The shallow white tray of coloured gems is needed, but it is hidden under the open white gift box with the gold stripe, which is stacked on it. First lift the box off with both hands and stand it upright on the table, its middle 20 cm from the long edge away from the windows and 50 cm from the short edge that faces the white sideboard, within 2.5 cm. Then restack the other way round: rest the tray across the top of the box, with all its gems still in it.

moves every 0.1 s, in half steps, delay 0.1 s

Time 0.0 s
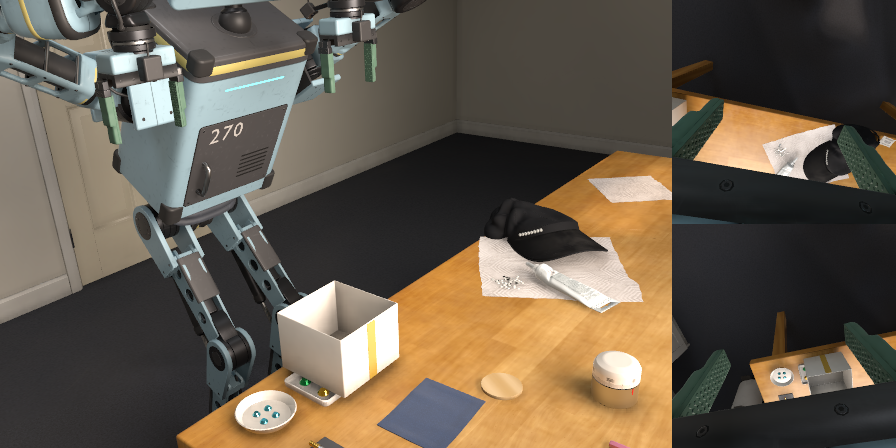C522 R421560509501600500568500573110e346518528 L504560573500600501568499573110e539518640

hold
R500504500 L500504500e504510497
R500512500e502512500 L500514500e510532490
R502524500e502522498 L502526500e515554485
R502534498e501534496 L502534500e515566483
R500544498e501542496 L502544500500500502500e515572483
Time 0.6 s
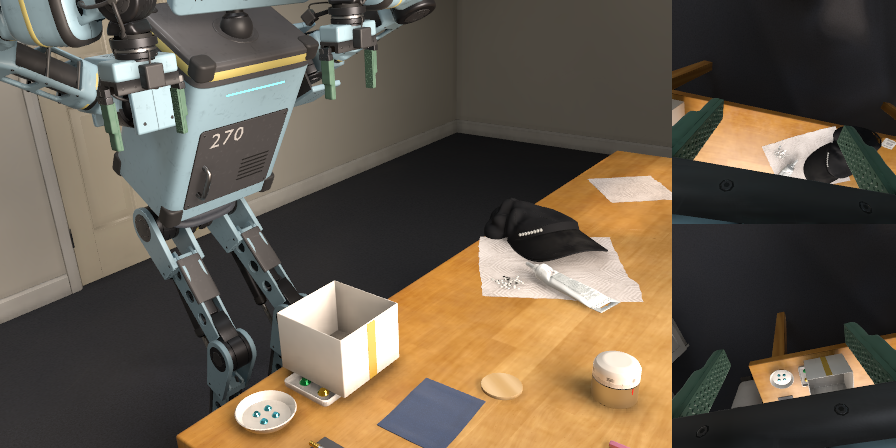C522 R421564509500600500568500573110e346521528 L504565573500600501568499573110e541524638

R500552500500500502500e501548494 L500552500e515574483
R500550500e501548494 L500548500e511568484
R500546500e499548494 L500546498e509562484
R500538500e499544496 L500540500e506554487
R500538500e500544498 L500540500e506554489
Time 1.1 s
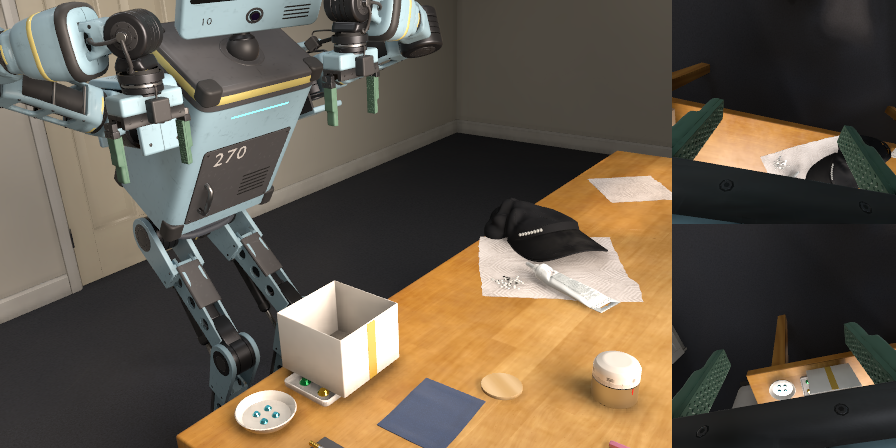C522 R421578509500600500568500573110e347533526 L504578572499600501568500573110e545543634

R500544500e499546496 L500544500e508558486
R500542500e499546496 L500542500e506556487
R502540500e499546496 L500540500e506552489
R500542502e499548496 L500542500e506554489
R500546500e499550494 L500546500e508558486
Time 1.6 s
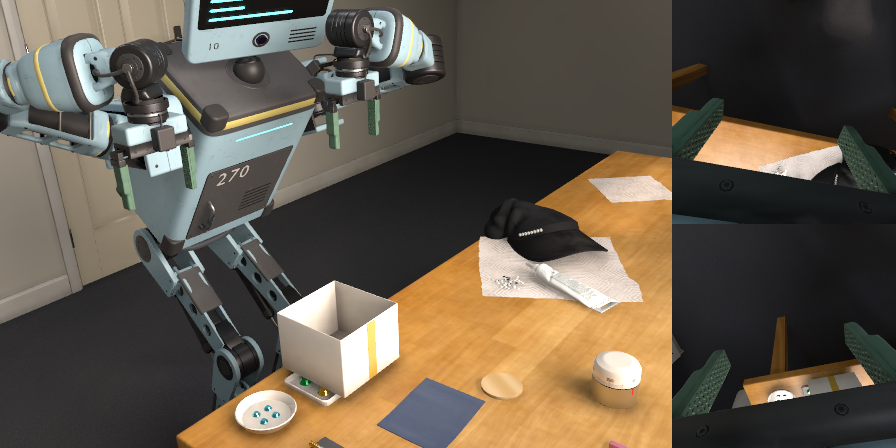C522 R421589509500600500568500573110e347545525 L504589572500600501568500573110e547558631

R500546500e499550494 L500546500e508556486
R500542500e499548496 L500542500e506552487
R500540500e499548496 L500540500e506552487
R502542500e499550494 L500542500e506556487
R502542500e499550494 L500542500e507556484
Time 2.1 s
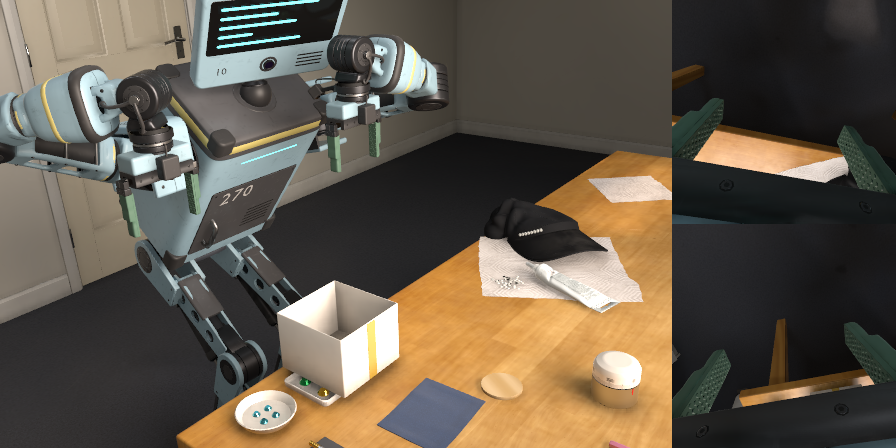C522 R421599509500600500568500573110e347559524 L504600572500600501568500573110e549573628

R500540500e499550496 L500540502e505554485
R498534500500500498500e500550498 L498534502e505552485
R498526502e500544498 L498526502e503544483
R498514502e500524500 L498512500500500498500e500524490
Re500506502
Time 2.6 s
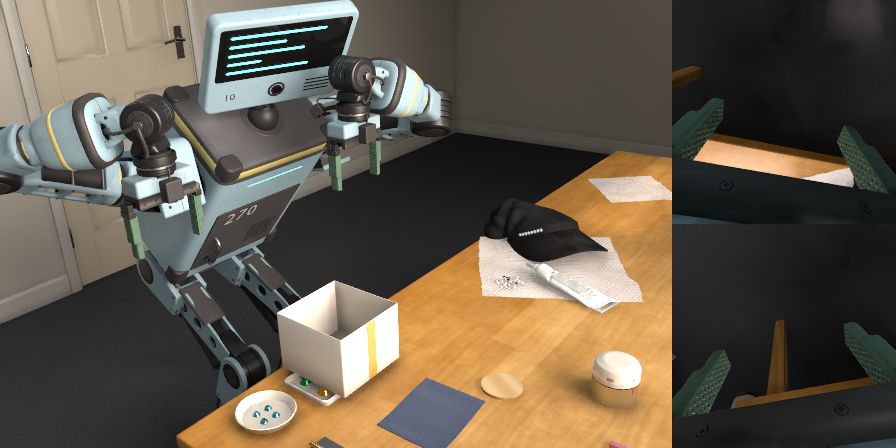C522 R421609509501600500568500573110e346572522 L504609573499600501568500573110e550588624

hold
hold
hold
R499504484500498492495 L499506484493504497497e498488502
R498506468503496481485 L496510468484508493492e497476507
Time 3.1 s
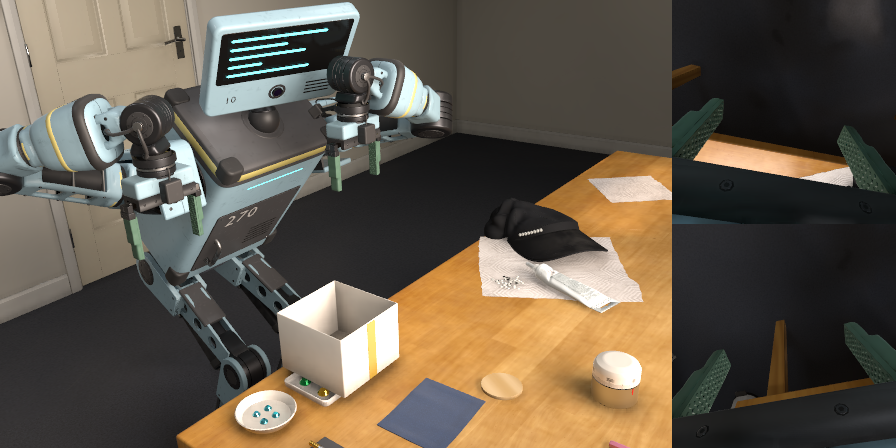C522 R421610509501600500568499573109e346573523 L504610572501600500568500573110e550588623

R497510454503496473500 L493514454478512490500e495472507
R500512447502496469488e487606472 L492516447473516489496e493478505
R507512452501498473500e496588478 L495516452478514490500e498490498
R511506459500498480500e504566481 L495510462482510491500
R512506467499498482500e499528496 L496510468482508493500
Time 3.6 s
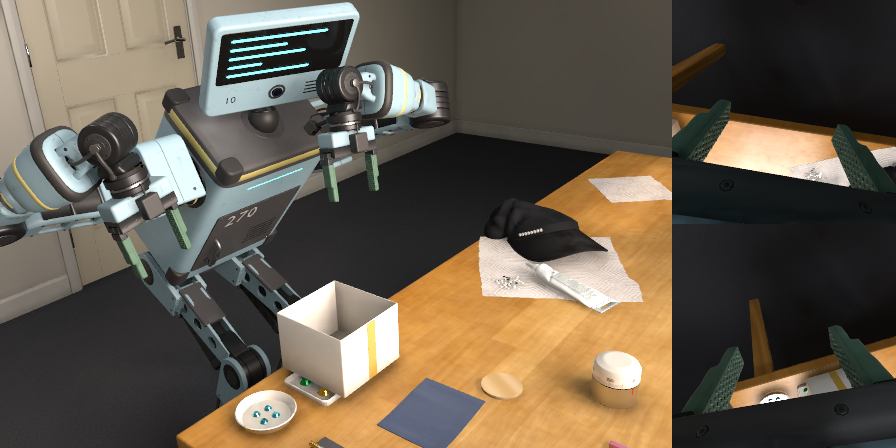C522 R421612498524597502564483575083e343595517 L502613561508598482576506565098e549583624

R515506462496500480485e479488520 L496512466482510493495
R527506448493502475500e481480520 L494514456478512492500
R543508435490504469480e498500502 L491514445471514489495
R566508428484508470500 L490516439471516487500
R581506434479510476482 L491516441471516487495
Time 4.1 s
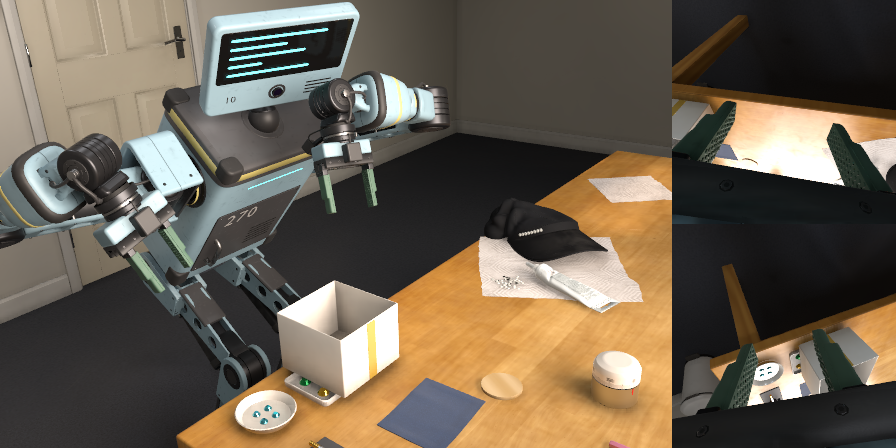C522 R427613485545589498559472576054e341598518 L501616550513592462583511555088e548585622

R589504446476510482500e578594438 L491514443471516487500
R593500456473512489500e591580444 L491514445471516487496
R599496463470512493500 L489512445471516487500
R602498468469512498500 L489514443471516487496
R601498475469512500500 L489514441469516488500
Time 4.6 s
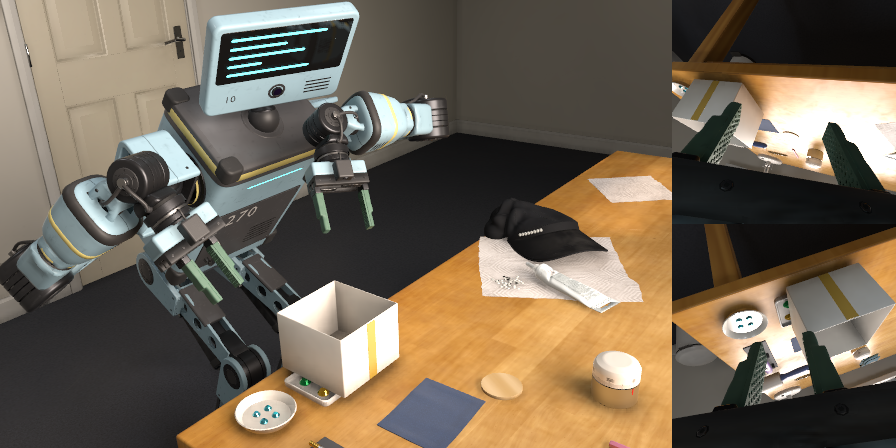C522 R453614469555578472563482576036e362618503 L498620533515575435592512536075e547590619

R594494480470510502500 L491512443469516488500
R575494486474508501500 L489512443469516488500
R553496492482506501500 L487512443471516487500e496528489
R528498495 L487512443471516487500e493532487
R510498498496500501500 L489512445469516488500e496536491
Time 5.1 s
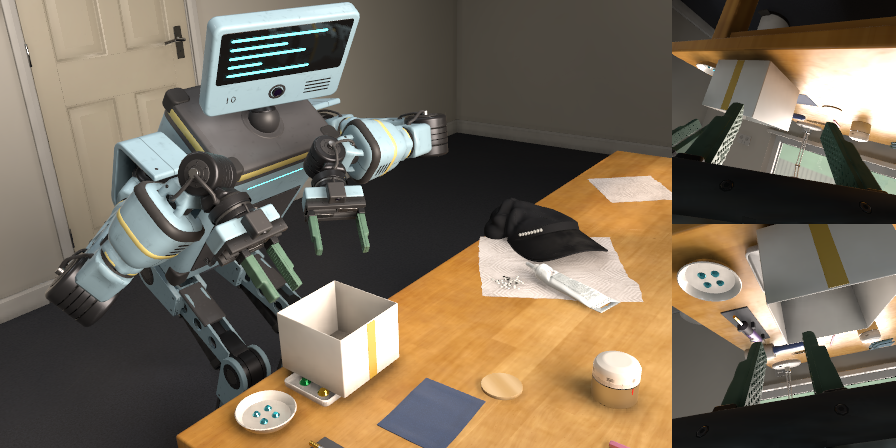C522 R472613465552572453568499573036e385623497 L495624518512555417598509520075e546598615

R500500500 L488512445469516490500
L488510449473514489500
L492510461478512490500
L495506472484508493500
L497504486491504498500
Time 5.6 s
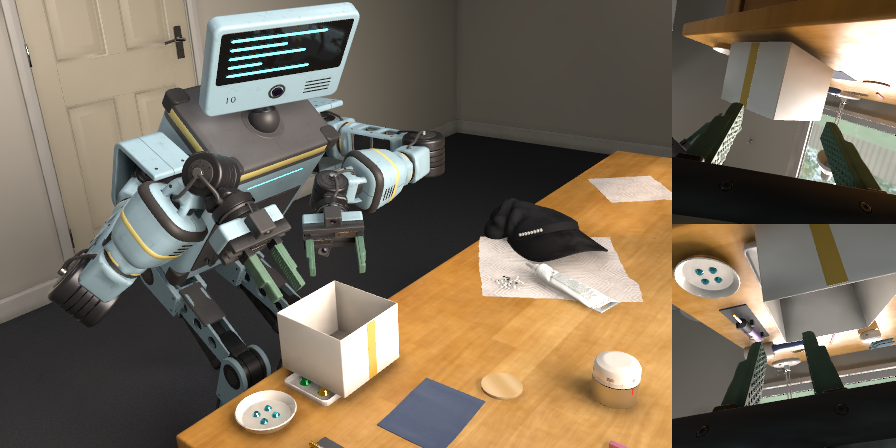C522 R473613465551571452568501573036e386623497 L492626505504531405600501505075e544608612

hold
L502500500
hold
R502502498500500500497 L500500498
R511510486 L500504488
R523520471500500498497 L499508474500500500504
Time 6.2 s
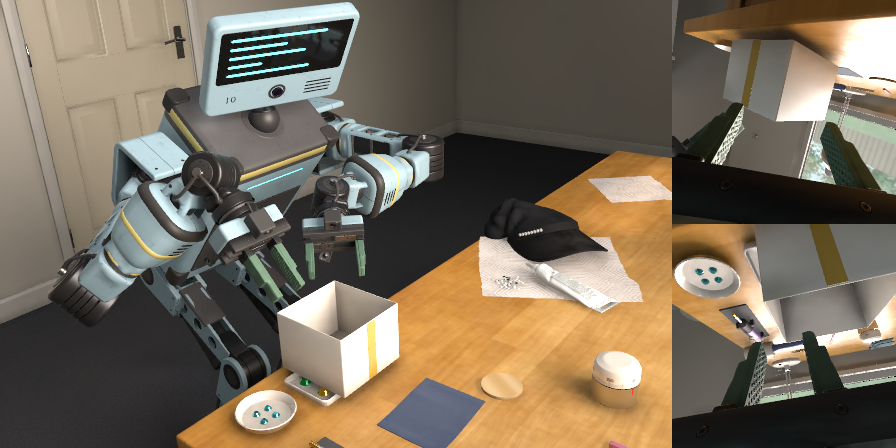C522 R473613465551571452568501573036e386623497 L491627503503528404600500503075e543610611

R533530461 L499512462
R535534459 L498512458e475500478
R528536466500502500500 L498510460500502500500
R520536478500502500496 L499506464
R514534487 L498506468
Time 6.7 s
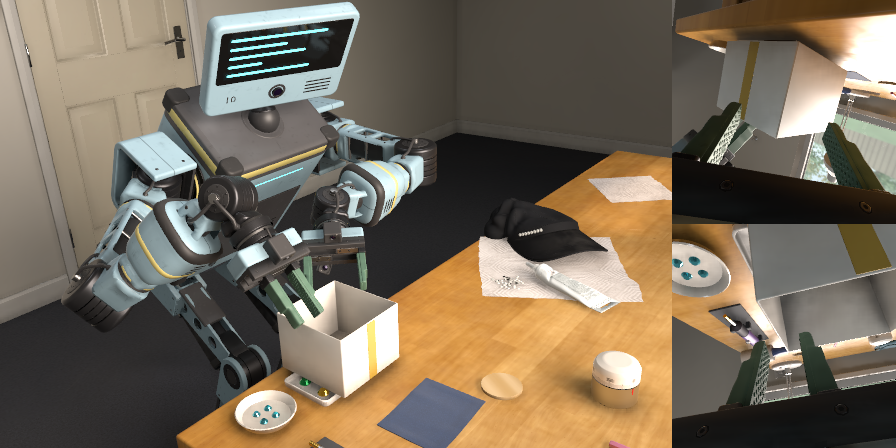C522 R480620456552571452568500573030e392626497 L491629494503528404600500503079e538611606

R510530490500500500474 L501502471
R505518495 L499500476
L502500479
R500500500 L500500488
hold
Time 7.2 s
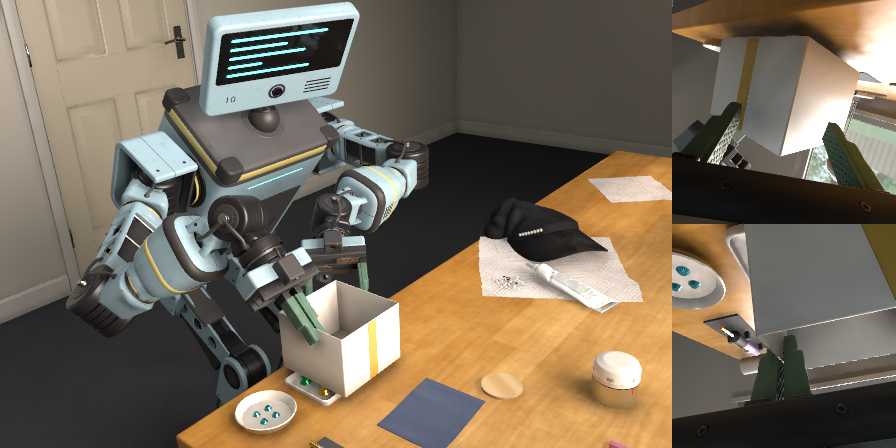C522 R483627453551571451569500572002e392629498 L491630486502528404600500502079e533612603

L500500500
L500500500500500500461
hold
hold
hold
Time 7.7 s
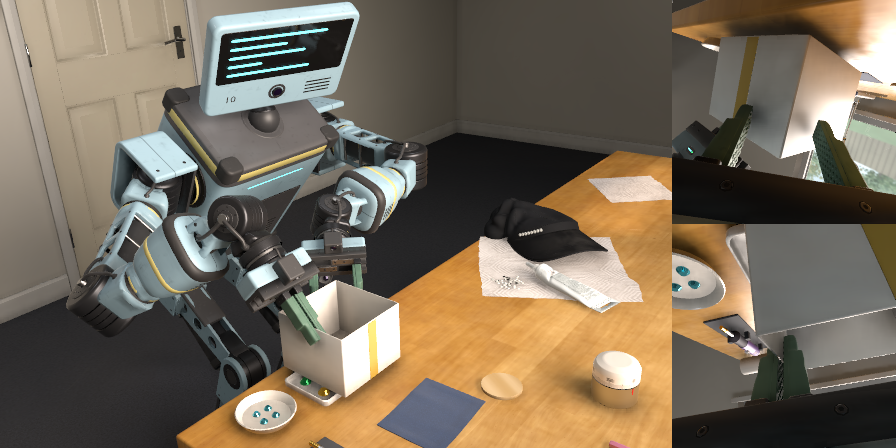C522 R483627453551571451569500572002e392629498 L491630485502528404600500502053e532612602

hold
hold
hold
hold
R506480509 L501478496
R512458510 L508458498e504464501
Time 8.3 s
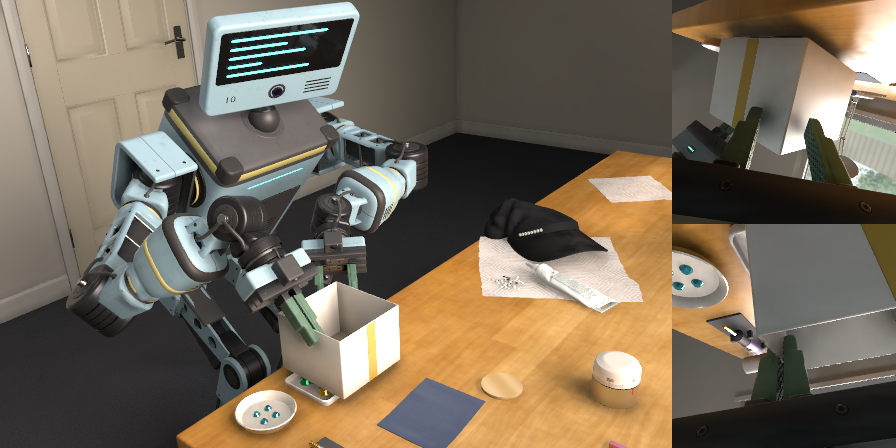C522 R482627452551571451570500572002e392629498 L491630486502528404600500502042e533612603

R532454518 L525452505
R552466527 L547464513
R570482534e559484499 L565480520
R577492538500498500500 L574492523
R580498538 L578496524498504500500e545490544
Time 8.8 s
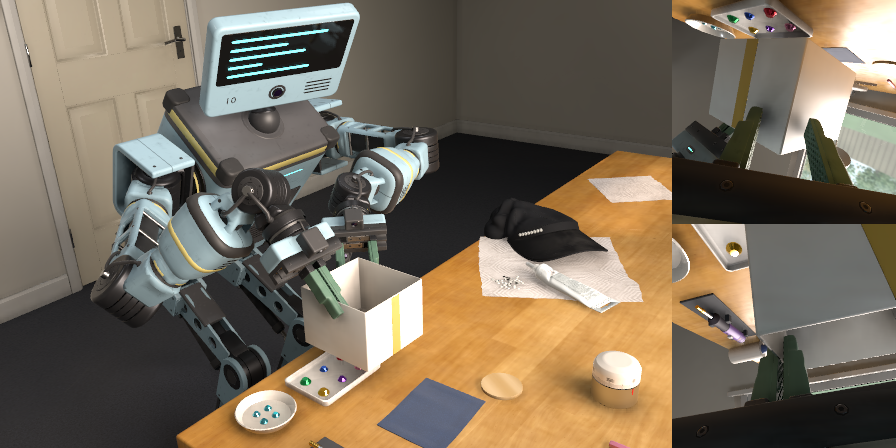C522 R492618456550571450570500571002e404625496 L501622489502528404600500503042e539605608

R583500539502498498500 L580498523
R583500541502498498500 L580498523
R583500541500498500500 L578500524
R583498541 L578498524500502498500
R581498541 L578498524e526478542
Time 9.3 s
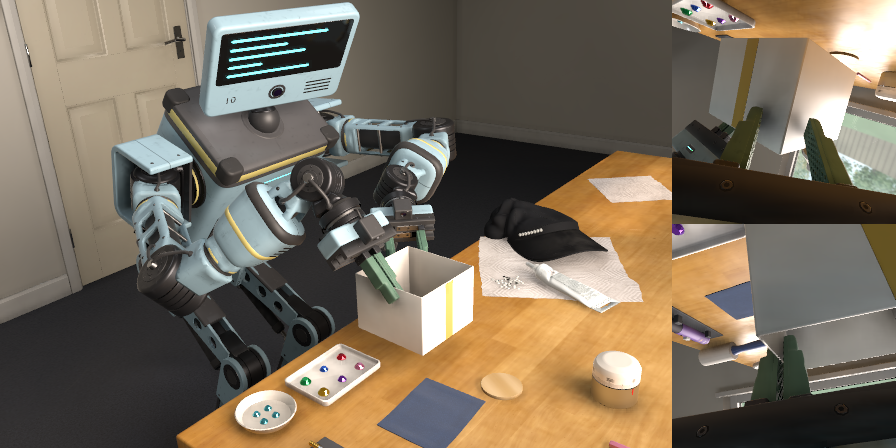C522 R515618464549570449572500570002e423623500 L524622498500528404600501501042e551604621

R583498541 L578498524
R584498543 L580498523
R582500543500498500500 L578498524500502500500
R581502541 L578500524
R570510537 L565508518
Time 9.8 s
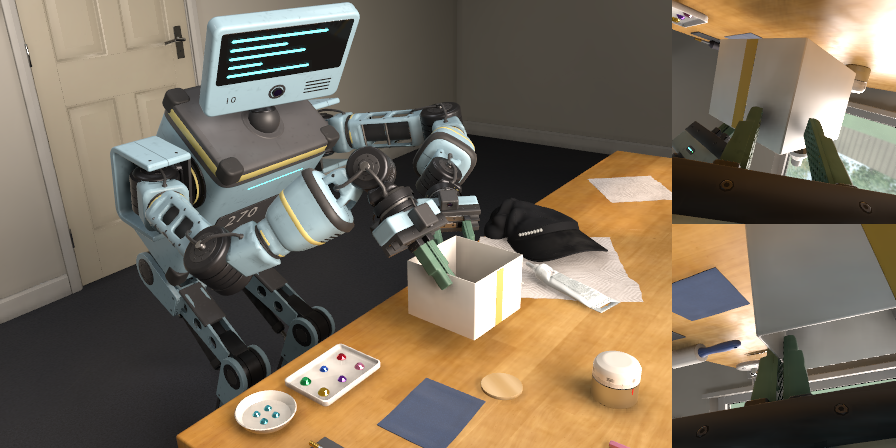C522 R536618472549570448573500569002e441618507 L546622506499528404600500499042e558598634

R555524530 L549522511
R533534522 L527532503
R518536517502496500500 L512536498
R509524515 L503522495
L499508494
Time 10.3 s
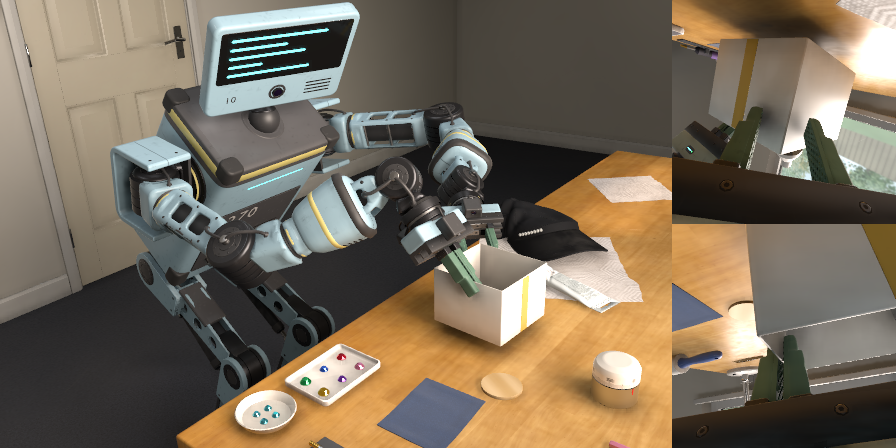C522 R545625476548570448573500568002e450619513 L555628510499528404600500499042e561600638

hold
hold
R504508511 L498506492
R504516511e493506497 L498514492
R504520511 L498518492
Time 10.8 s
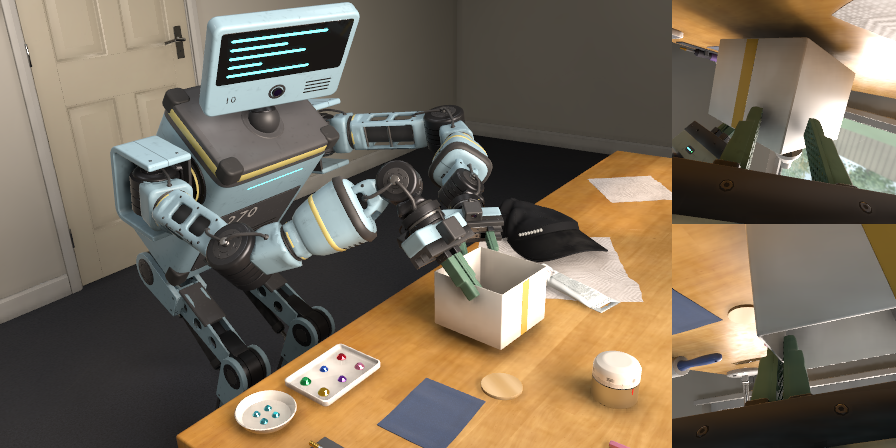C522 R545627476548570448573500568002e449620514 L555631510499528404600500499042e561602638

R504516511502496500530 L497514494500500500534
R503510514 L497510494
hold
R500502500500498500500
hold
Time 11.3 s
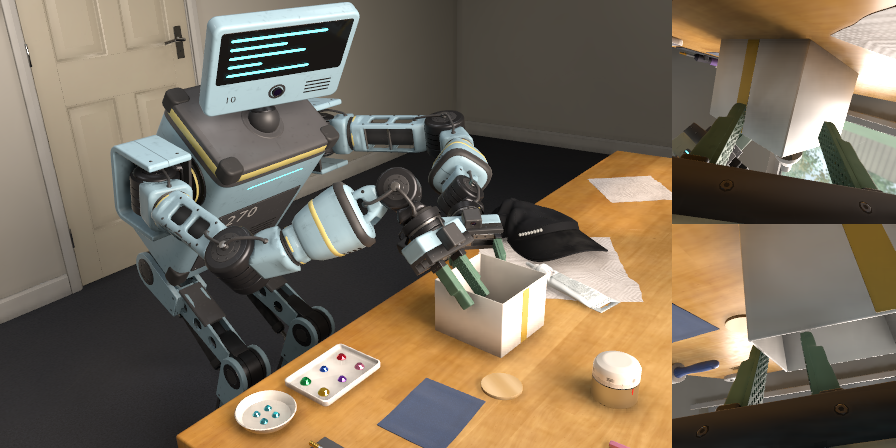C522 R546630477549571449572500569032e449621513 L555633509499528404600500499075e561605637

hold
hold
hold
R493472505 L500492520
R485448509500498500506 L498482543
R470444504500486502500 L494468562
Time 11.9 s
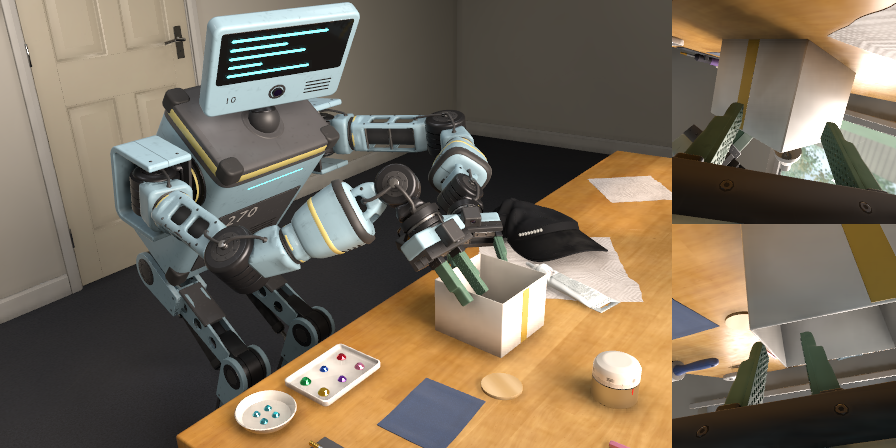C522 R545626478550570449571500570032e449621513 L555632512499528404600500499076e561605639

R456466492501474504510 L489460571
R450486481501466504500 L481452571
R449500479501464506508 L474448568e510466563
R449504477501462506500e439508469 L471446563e505460558
R447502478501462504507 L472450556500502500500e502464555
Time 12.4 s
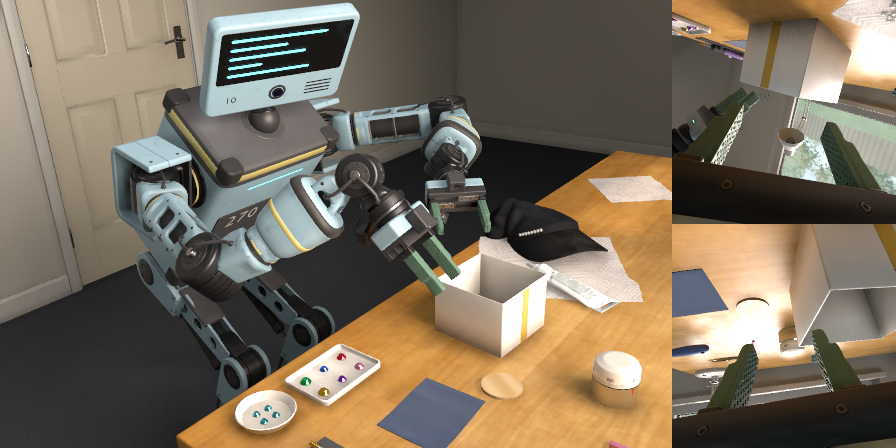C522 R533620475559572464550502586053e438620506 L550620530499528404600500499076e566599657

R447500480501462504500 L478458545e500472543
R448506482501462506507 L486474531e497476527
R447504480501462506500 L493484516
R445502478501462506507
R445508478501462506500 L500504500
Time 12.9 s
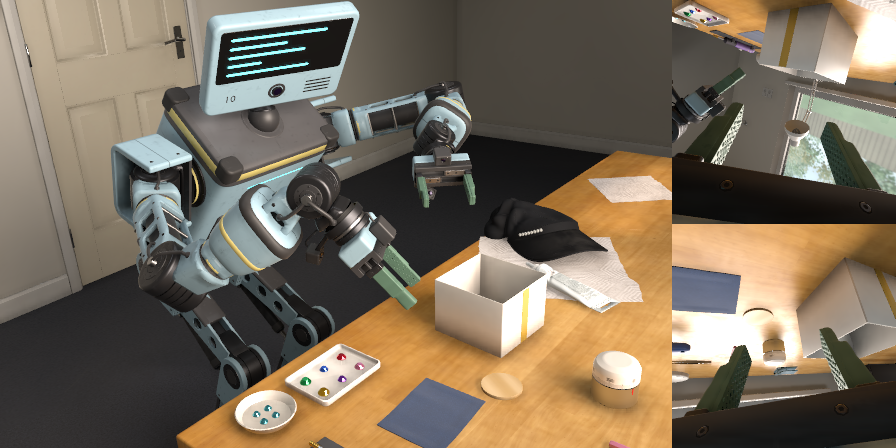C522 R518620470565575487517503599073e423621500 L546612539498528404600500498076e566592667

R447504478501462504507
R443502480501462506500
R443502480499462506507
R446504482499462504500
R446508482501462504507
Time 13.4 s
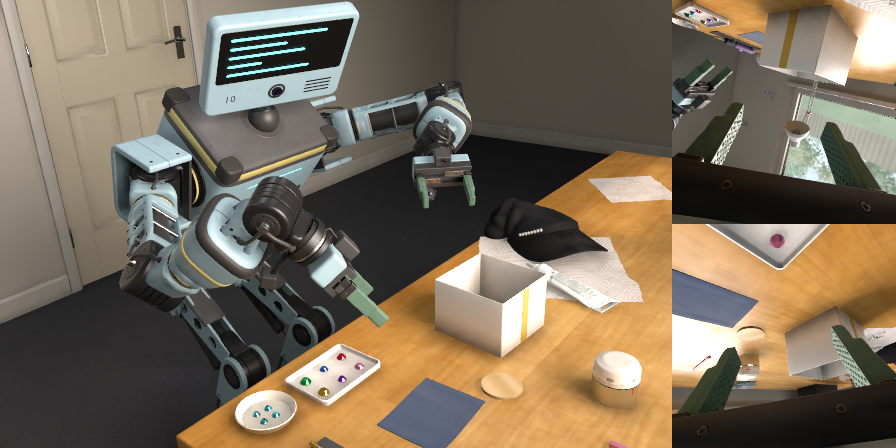C522 R504621465563577507484503599088e416619498 L546612539498528404600500498076e566592667

R452516483501462506500
R459526487499462506506
R466534492499462506500
R468540494501464506506
R470542493501464506500
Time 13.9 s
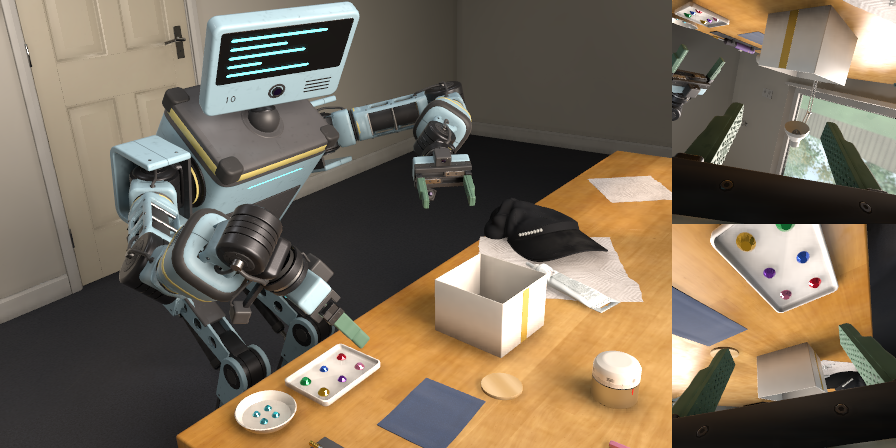C522 R491627461552580530448502585106e417615497 L546612539498528404600500498076e566592667

R473540495499466504503
R479532496499472504500
R483524495501480504500
R492510500500488502500
R496504501
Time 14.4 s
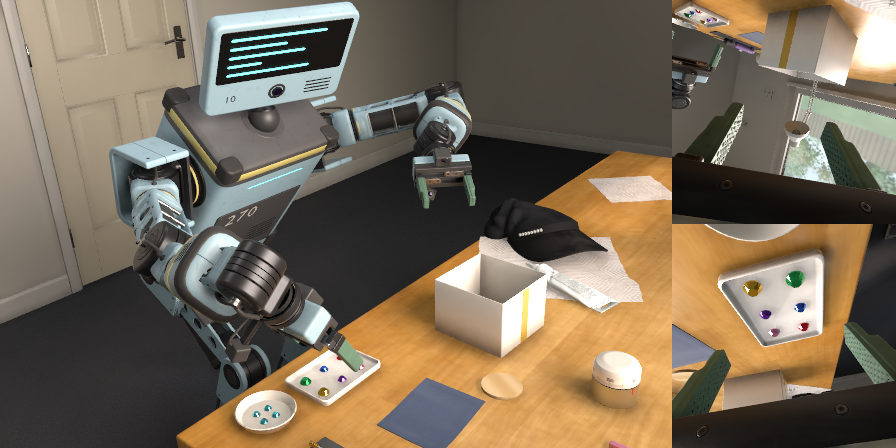C522 R485636459540581542428500569110e423611499 L546612539498528404600500498076e566592667

hold
hold
R508516509498502500500
R513532516498504500500
R511538514
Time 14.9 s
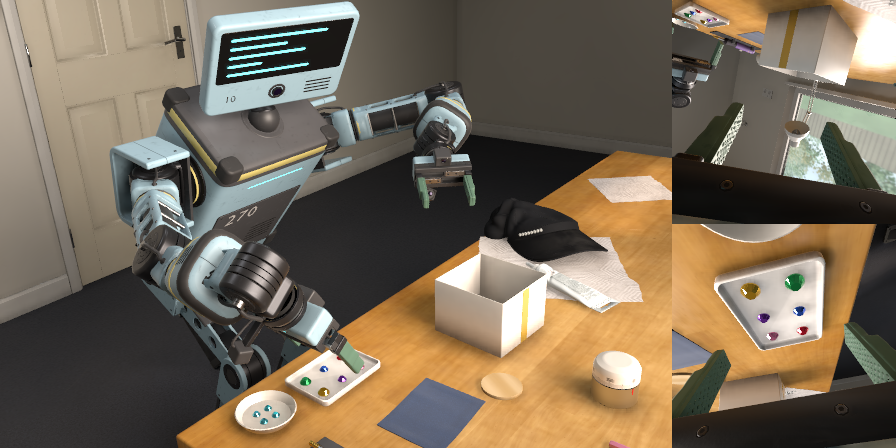C522 R486638461540582541428500569110e422613499 L546612539498528404600500498076e566592667

R508534509
R505530505
R502528502
R500518500
hold
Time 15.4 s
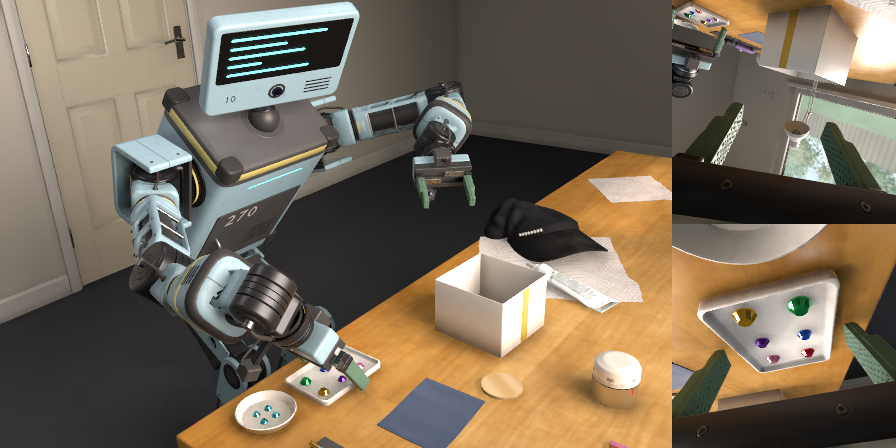C522 R488647462540582541428500570110e420620499 L546612539498528404600500498076e566592667

hold
R500500500500500500495
hold
R500500500500500500495
R500500500500500500495
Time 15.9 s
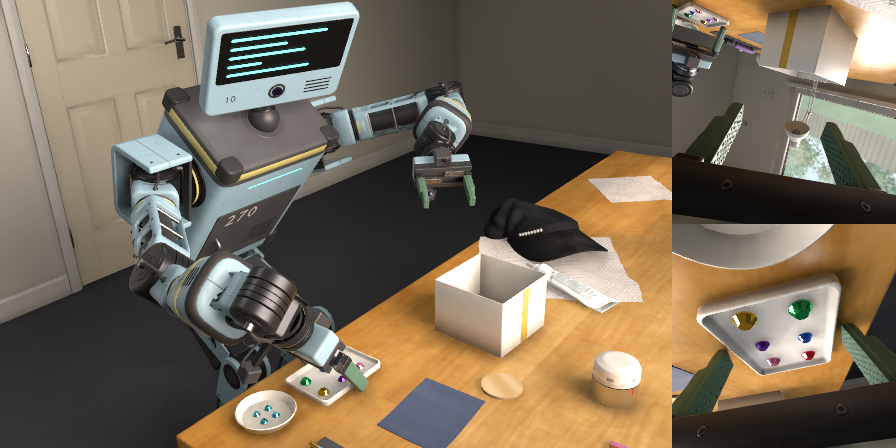C522 R488647462540582541428500570102e420621499 L546612539498528404600500498076e566592667

R500500500500500500495
R500500500500500500495
R500500500500500500495
R500500500500500500495
R500500500500500500495
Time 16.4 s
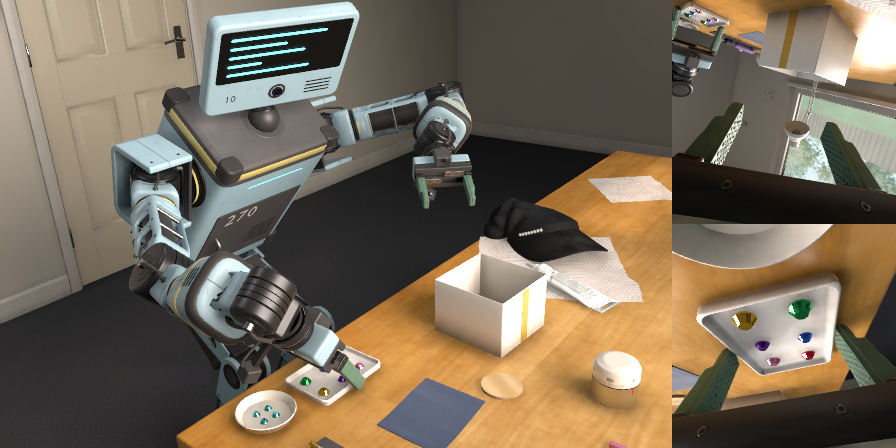C522 R488647462540582541428500570090e420621499 L546612539498528404600500498076e566592667

R500500500500500500495
hold
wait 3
R500476502
R505454503500504500500
R518438507500510500500
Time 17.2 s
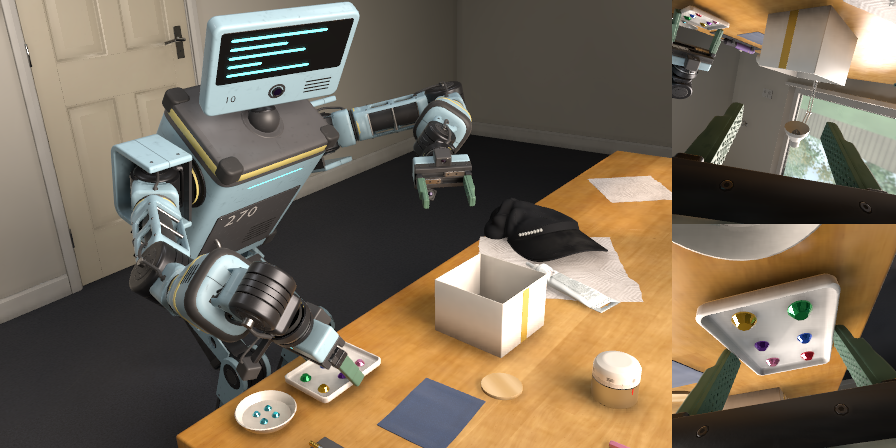C522 R488644462540582541429500570089e420620499 L546612539498528404600500498076e566592667

R531438512500516500500
R544440518500522500500
R553442520500528500500e510482500
R557442522500532500500
R557442524500532500500
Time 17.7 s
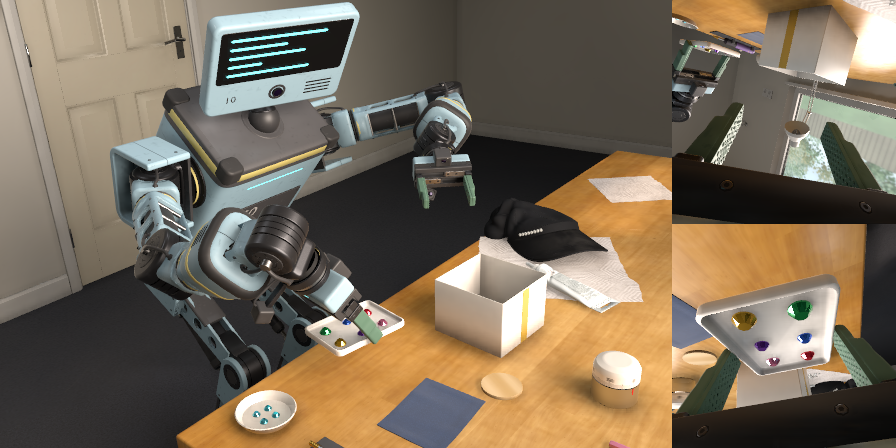C522 R498628467547582532444500583089e423615499 L546612539498528404600500498076e566592667

R562448527498530498500
R566458528498528498500
R573472531500526498500
R577484532500526500500
R582494533500524500500
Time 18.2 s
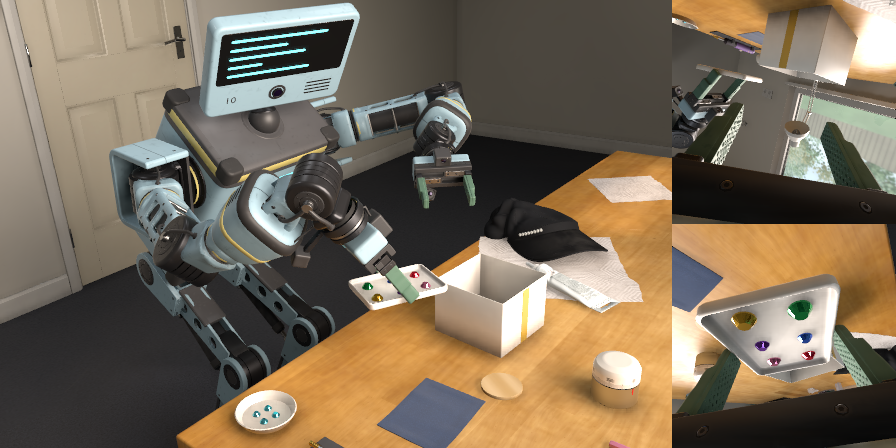C522 R516617474554582518468500595089e431610501 L546612539498528404600500498076e566592667

R582498533500522498500
R580502534498522498500
R580502534498522500500
R582500533500522500500
R580500534500520498500
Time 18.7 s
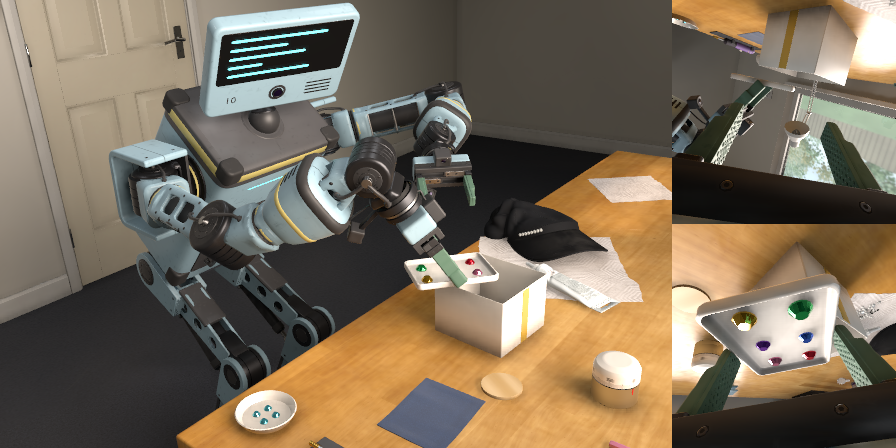C522 R536617482556582508487500599089e445607509 L546612539498528404600500498076e566592667

R571500529498518498500
R560502525498516498500
R540512517500512500500
R522520508500506500500
R509516502
